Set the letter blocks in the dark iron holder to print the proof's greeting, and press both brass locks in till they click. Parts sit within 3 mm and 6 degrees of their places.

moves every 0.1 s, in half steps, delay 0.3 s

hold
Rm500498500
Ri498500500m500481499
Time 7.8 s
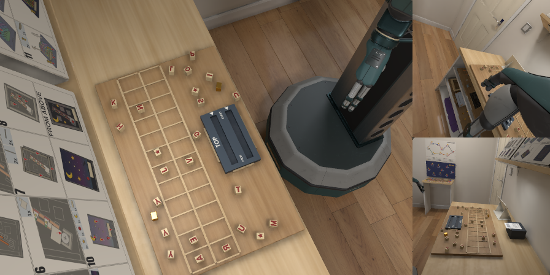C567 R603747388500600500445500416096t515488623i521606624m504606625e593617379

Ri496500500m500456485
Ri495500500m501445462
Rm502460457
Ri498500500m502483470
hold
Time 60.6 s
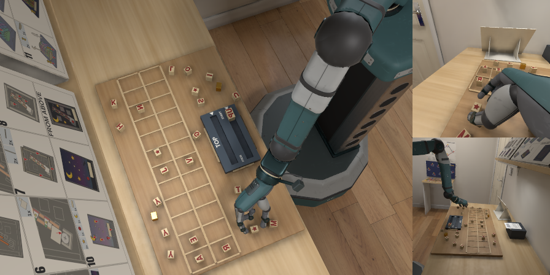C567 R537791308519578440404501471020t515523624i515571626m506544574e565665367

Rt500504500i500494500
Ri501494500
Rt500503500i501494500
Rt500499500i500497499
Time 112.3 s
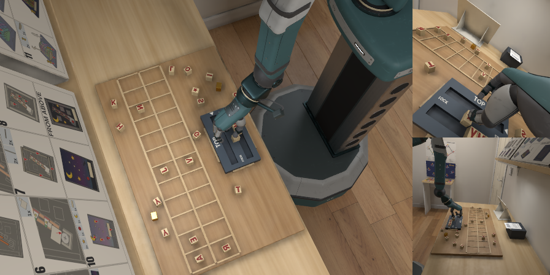C567 R521785370506599486407500462015t515527624i515570626m506544574e548646395

R523482520498502499500t500498500
R532494527
R523502520500502500500
R510504507
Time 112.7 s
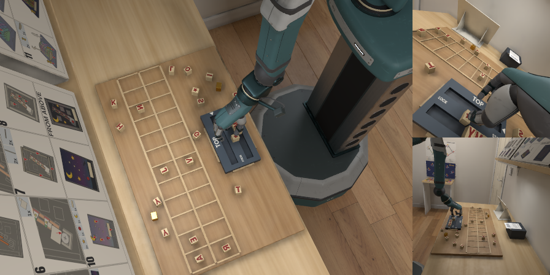C567 R522783372506599486407500462018t515525625i515570626m506544574e549644396

R502502501500500500500
hold
Rt501499500i500501500
R500504494498500499500
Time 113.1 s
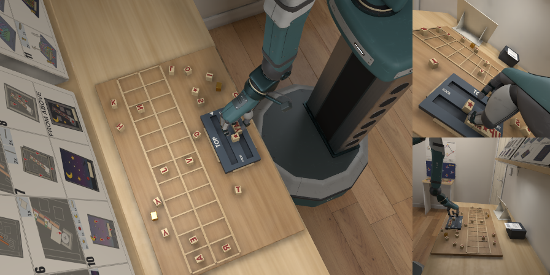C567 R526783375506599486407500463019t515523624i515570626m506544574e549643396

R500508485t500499500
R500514487498500499500
R500518494
R501520498
R502518501
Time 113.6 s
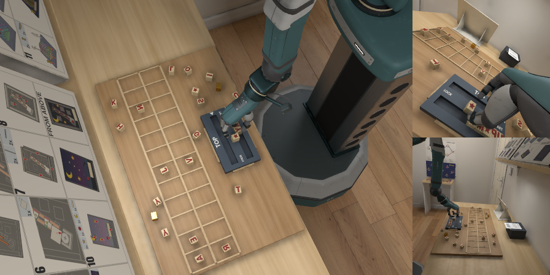C567 R526784373506599485407500463020t515523624i515570626m506544574e549644395

R500510500
R500504500
hold
Rt500502500i500496500
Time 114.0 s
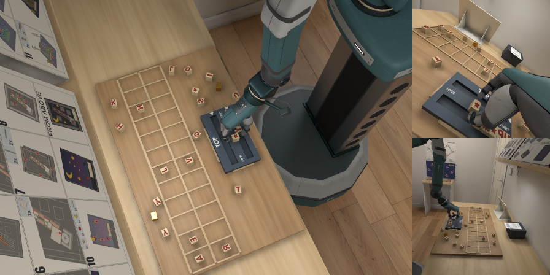C567 R526788373506599484407500463020t515522624i515570626m506544574e547648394

Rt500505500i500494500
Ri500494500
Rt500504500i500494500
Rt500504500i500493500
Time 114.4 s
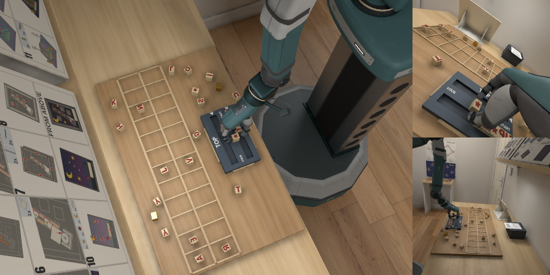C567 R526788373506599484407500463019t515523624i515570626m506544574e547649394

Rt500504500i501493500
Rt500501500
Rt500502499i500496498m500500499
Ri500497498m500500498
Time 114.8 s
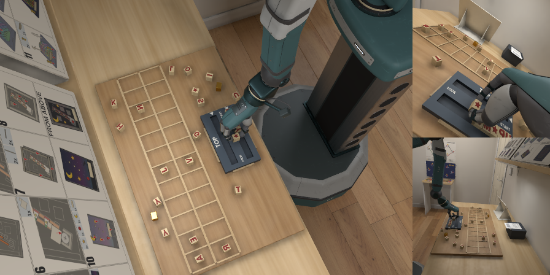C567 R526788373506599484407500463010t515528624i515562626m506544574e547649394

R502486501
R504470501m500499498
R513472504
R524490510500498500500
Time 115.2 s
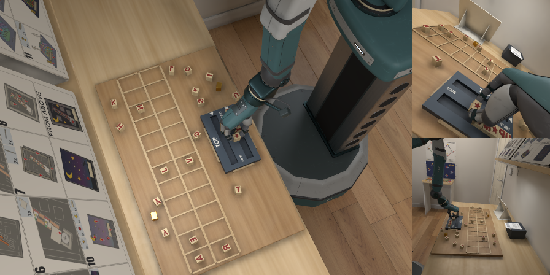C567 R526788373506599484407500463010t515527624i516559625m506544573e547649394

R521502507
hold
R502500501
hold
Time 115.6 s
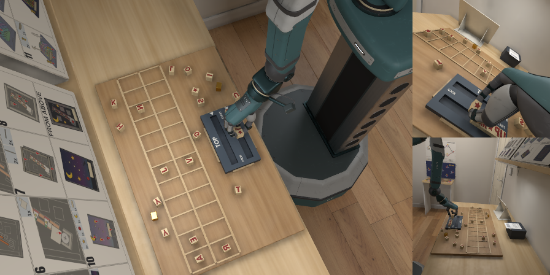C567 R529784374506599484407500463009t515528624i516560625m507543571e549645395

hold
R500506500
R499512497503498499500
R499514497
R498512499
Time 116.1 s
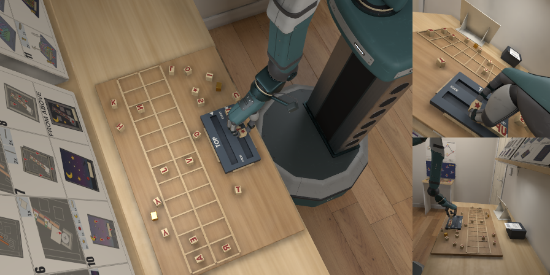C567 R531784374506599484407500462009t515528624i516560625m507543571e549645394

R500512500
R500510500
R500506500
R500506500
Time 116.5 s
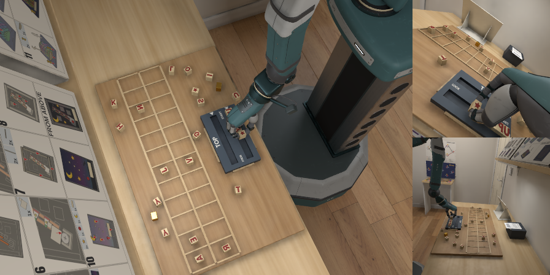C567 R530787374507599485408501462009t515528624i516560625m507543571e548647393

R499510502
R499512502
R499510504
R498504508502500501500
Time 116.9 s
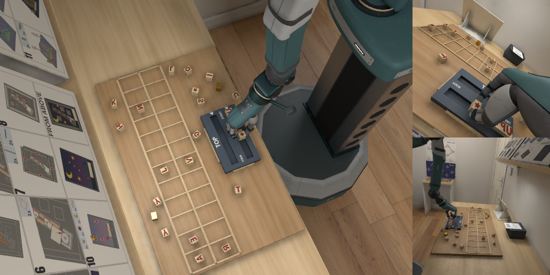C567 R530789374507599485408501462009t515528624i516560625m507543571e547649393

R498502508
Ri500498500m500500499
R499500502t500501500i500499500
Rt500499500i500501500m500500501
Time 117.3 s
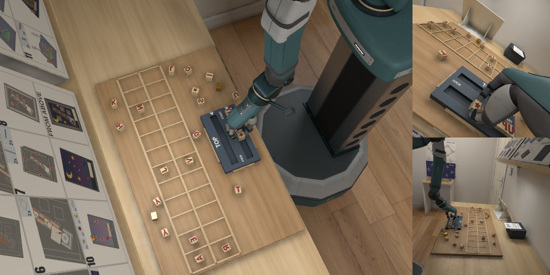C567 R530791375507599486408501462009t515528624i516560625m507543571e546651393

Rt500497500i500502500m500500501
Rt500495500i500504500
Ri500504500
Rt500499500i500506500m500500501
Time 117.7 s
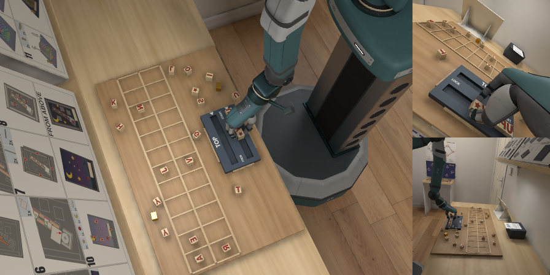C567 R530791375507599486408501462010t515527624i515561626m507543571e546651393

Rt500501500m500500502
hold
hold
R494480506m500500501
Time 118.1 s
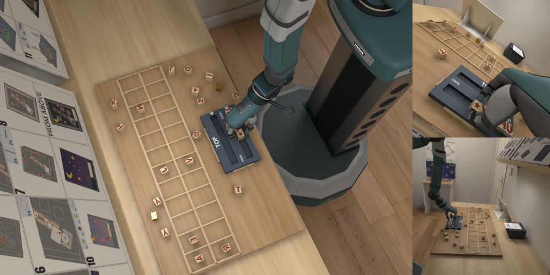C567 R530791375507599486408501462016t515523624i516565626m507543572e546651393

R484462518502502501500t500498500i500503500
R462466541505508504500
R441482563507512504500
R428492576508516502500
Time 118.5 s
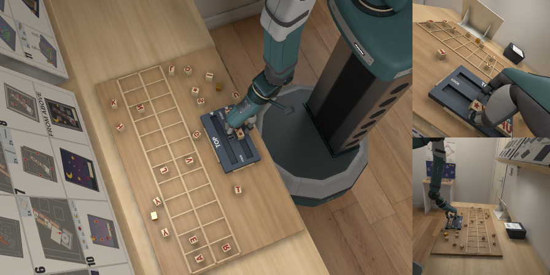C567 R529789376507599487408501462017t515524624i516568626m507543574e546649394

R427494580510516503500
R427500580510512503500
R430510577510512503500
R443516562508510502500
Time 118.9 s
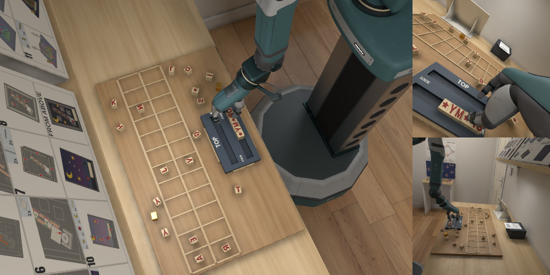C567 R518784387504599490405501470020t515523624i516571626m507543574e543644405

R461514544506506502500
R480508525
hold
hold
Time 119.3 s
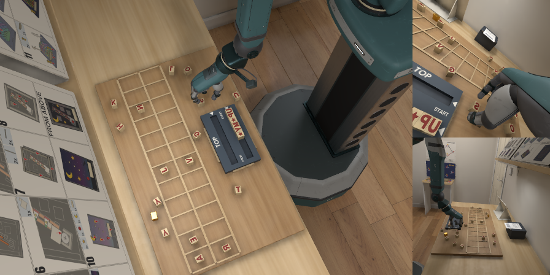C567 R504786402502600496402501478020t515523624i516571626m507543574e538646416

hold
R499504496499500502500
R499508491499498502500
R499514491
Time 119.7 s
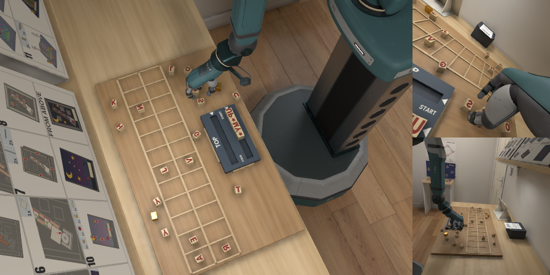C567 R502787405501600498402500479020t515523624i516571626m507543574e537647418

R499518496
R500520500
R500518500t500505500i499494500
R500510500
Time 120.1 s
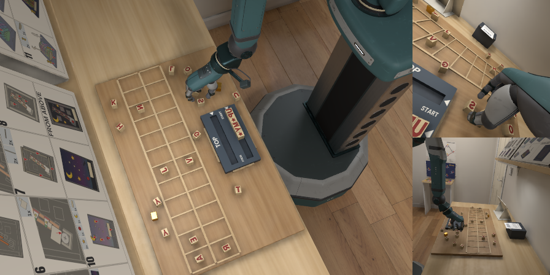C567 R501789404500600497402500478020t515523624i516571626m507543574e536649417

Rt500505500i500494499
Rt500504500i501493499
Rt500503500i501494500
Rt500504500
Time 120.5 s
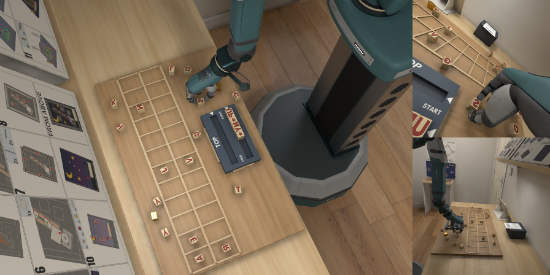C567 R501792404500600497402500478013t515527624i515566626m507543574e535652417

Rt500501500i500500499
Rt500502499i500499499m500500498
R500496500t500504499i500497499m500500497
R501478503
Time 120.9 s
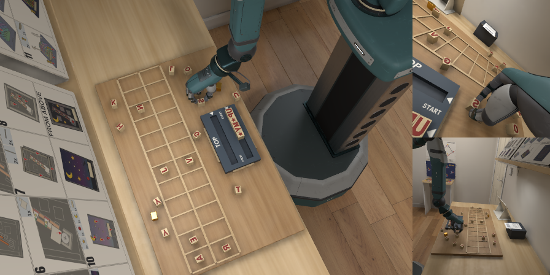C567 R501792404500600497402500478009t515529625i516561626m507543574e535652417

R502458513500504500500
R503456543500512500500m500500499
R509466574500518500500
R509482593500522500500
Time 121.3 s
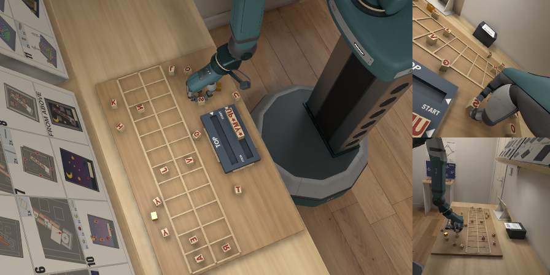C567 R501789404500600497402499479008t515530624i515562625m507544571e536650417

R509498599500526500500
R508516595500524500500
R508530582501520498500
R504538556500514500500
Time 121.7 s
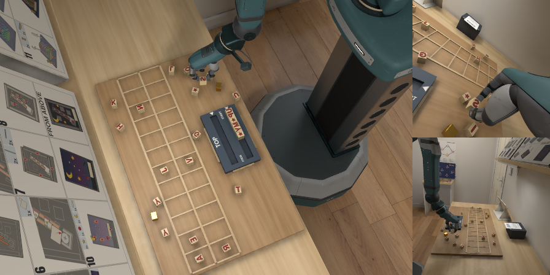C567 R503783420499600497400499493008t515530624i515562625m507544571e538643426

R502540526
R501528509
R501514504502498501500
R501504503511486499500
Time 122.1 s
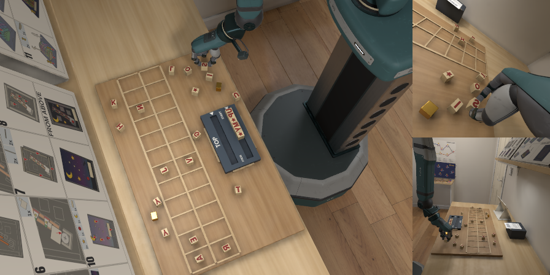C567 R504790434499600497400500506008t515530624i515562625m507544571e534648437

R501502498521470500500
R499502496529458503500
R501502496534454506500
R503502497535452509500
